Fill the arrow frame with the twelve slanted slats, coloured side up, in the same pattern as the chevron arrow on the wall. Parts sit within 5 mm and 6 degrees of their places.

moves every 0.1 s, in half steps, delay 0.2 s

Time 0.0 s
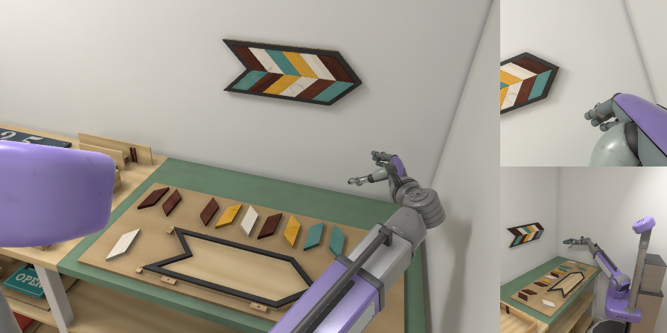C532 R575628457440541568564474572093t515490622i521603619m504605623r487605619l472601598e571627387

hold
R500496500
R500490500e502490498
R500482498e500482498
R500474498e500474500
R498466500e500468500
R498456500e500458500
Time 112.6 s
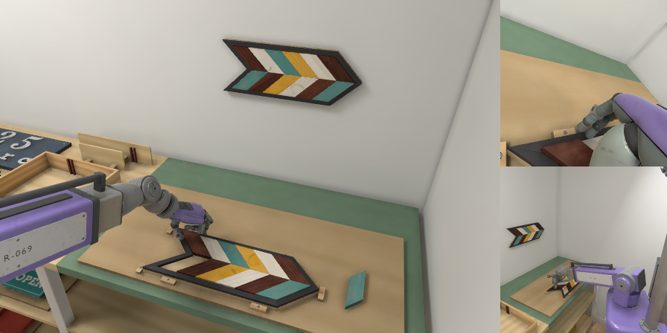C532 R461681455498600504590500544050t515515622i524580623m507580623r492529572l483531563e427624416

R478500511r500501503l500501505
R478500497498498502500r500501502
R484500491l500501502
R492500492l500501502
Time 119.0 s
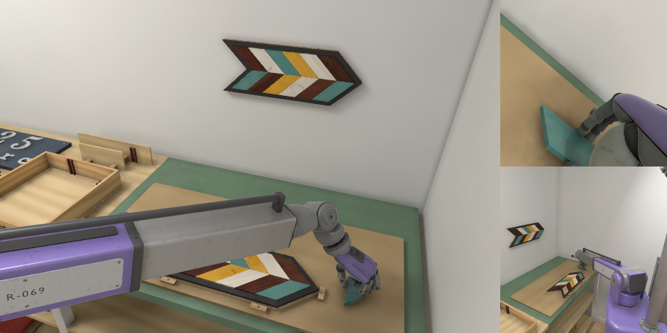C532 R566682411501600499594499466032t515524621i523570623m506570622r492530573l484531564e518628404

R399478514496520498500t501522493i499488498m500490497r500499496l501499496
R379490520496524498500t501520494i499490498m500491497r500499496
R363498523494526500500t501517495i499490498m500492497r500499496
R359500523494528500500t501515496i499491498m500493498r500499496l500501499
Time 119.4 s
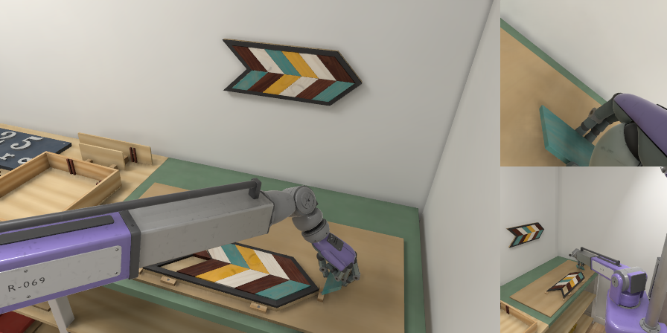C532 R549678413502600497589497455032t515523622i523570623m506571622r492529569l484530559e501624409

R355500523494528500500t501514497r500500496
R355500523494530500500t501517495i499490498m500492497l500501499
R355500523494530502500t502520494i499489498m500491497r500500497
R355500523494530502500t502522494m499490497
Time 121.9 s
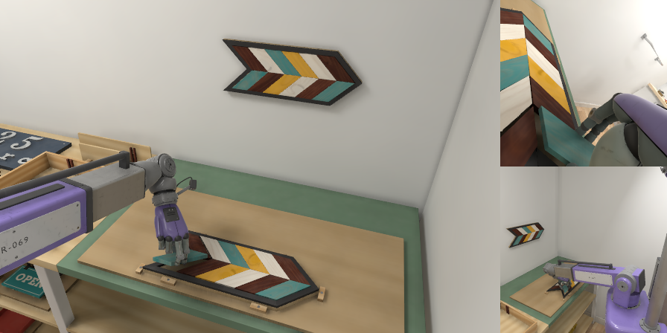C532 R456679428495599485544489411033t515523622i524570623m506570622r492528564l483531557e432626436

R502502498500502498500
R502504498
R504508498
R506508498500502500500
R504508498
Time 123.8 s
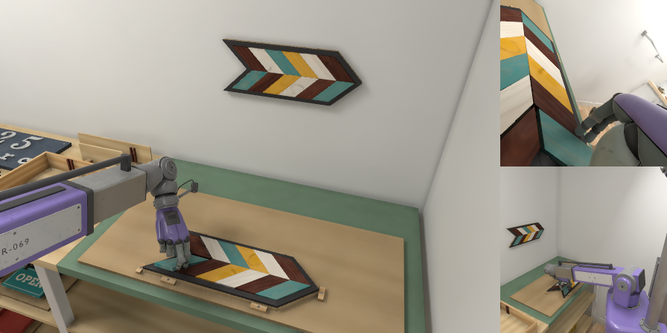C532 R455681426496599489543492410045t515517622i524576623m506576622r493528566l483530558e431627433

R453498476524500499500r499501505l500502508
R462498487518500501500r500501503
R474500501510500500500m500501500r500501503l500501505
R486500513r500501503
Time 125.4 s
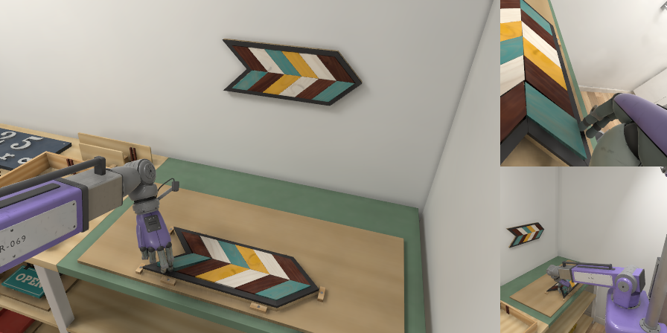C532 R446681427497600506544507410051t515515622i524580623m506580622r492531578l482532570e422623425

R498472500492500496500
R500472500492500496500
R500480498494500498500
hold
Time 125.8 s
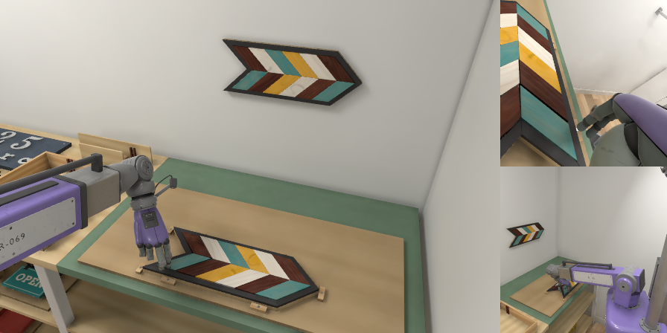C532 R446676427500600502544501410050t515515622i524580623m506580622r492531578l482532570e421620427

hold
R500500500
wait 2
R500492500t500496500i500504500m500504500
R500482500t500492500i500507500m500507500
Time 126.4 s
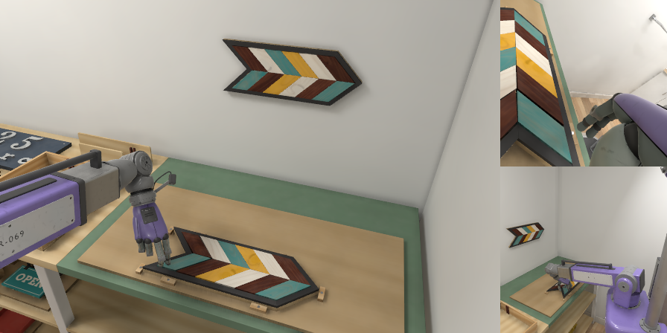C532 R446675427500600500544500410050t515515622i524580623m506580622r492531578l482532570e421620427

R500456500t500490500i500509499m500510500
R498430504502498498500t500489500i500511499m500511501
R492406514506492492500t500489500i500511498m500511500
R483392529513486484500t501489500i500511498m500511500
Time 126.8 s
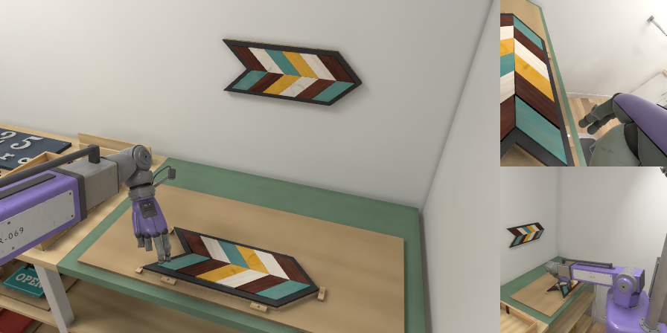C532 R445668427500600501544501410071t514505622i524590622m506591623r492531578l482532570e420613427

R472390551523480477500t501489500i500509497m500511500
R465396571531474471500
R459418585539470467500t500496500
R455442590545468466500
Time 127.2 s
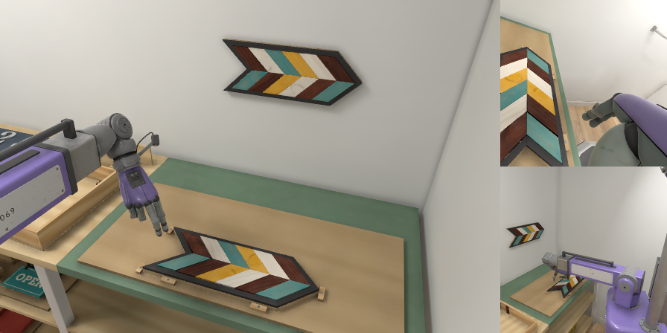C532 R440644439515597519558506419093t515491622i524603619m506604623r492531578l482532570e409596426

R453470594551466468500
R455490596553466472500
R459502593553470476500
R461504587551474480500
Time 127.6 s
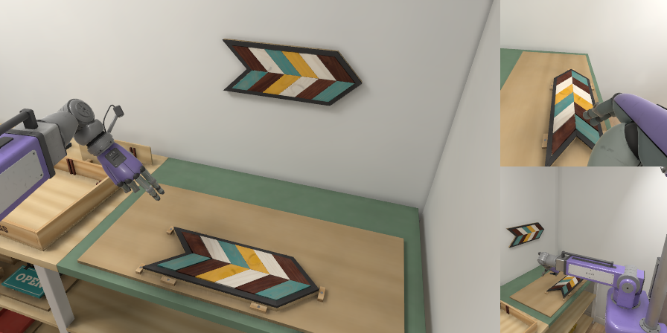C532 R432638460526580554577516438093t515490622i524603619m506605623r492531578l482532570e393595423

R467504571545478486500
R476504553534482491500
R485502531522488495500
R493500516512494498500
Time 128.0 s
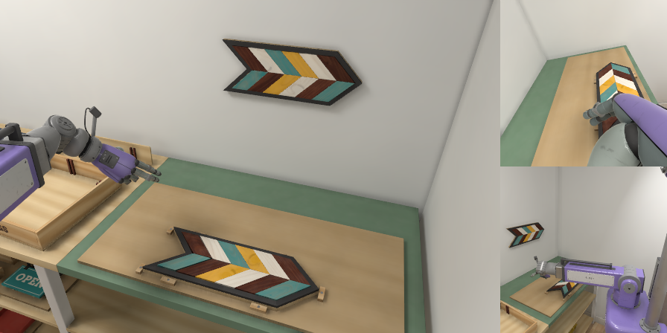C532 R426638473525562575585523453093t515490622i524603619m506605623r492531578l482532570e386602422

hold
hold
hold
hold
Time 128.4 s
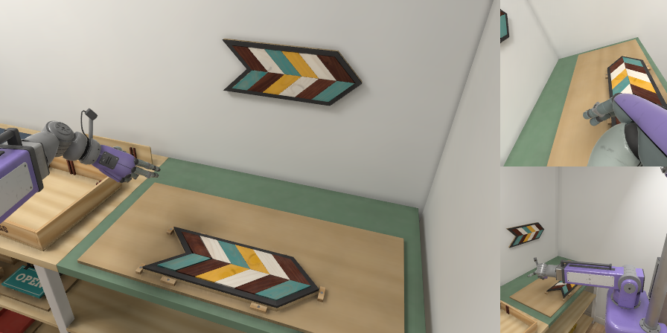C532 R425638475523558578587525456093t515490622i524603619m506605623r492531578l482532570e386603421

hold
hold
hold
hold
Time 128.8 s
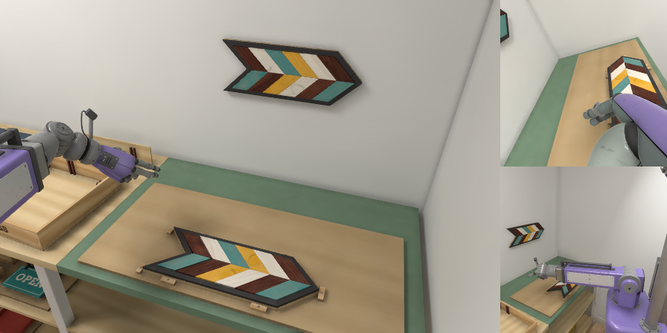C532 R425638475523558578587525456093t515490622i524603619m506605623r492531578l482532570e386603421

hold
hold
hold
hold
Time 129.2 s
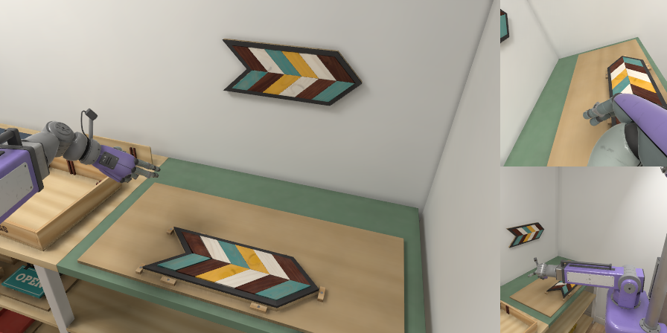C532 R425638475523558578587525456093t515490622i524603619m506605623r492531578l482532570e386603421

done
